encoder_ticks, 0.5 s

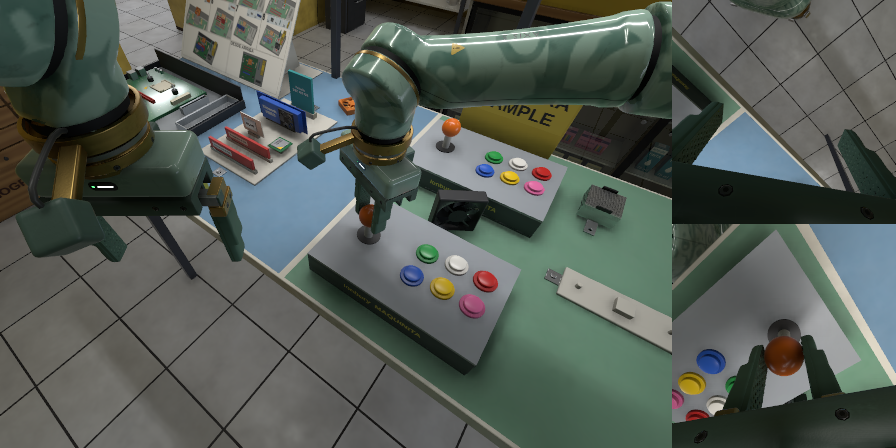R joints 110 19 -104 97 -110 94 -72, 480 -50 100, 0 1 -100, 87 48 1, 33. L joints 131 45 -103 132 144 -100 114, 350 161 201, 0 0 -100, 0 100 0, 110. Torso joints 285. Base. Camera 164 1 464, 63 0 -77, 0 -100 0
3296,2269,869,3151,798,3115,1234,33,3539,2561,878,3552,3682,913,3346,110,285,0,0,2048

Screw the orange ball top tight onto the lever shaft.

3239,2281,939,3155,714,3190,1932,28,3539,2559,878,3552,3681,914,3347,110,285,0,0,2048
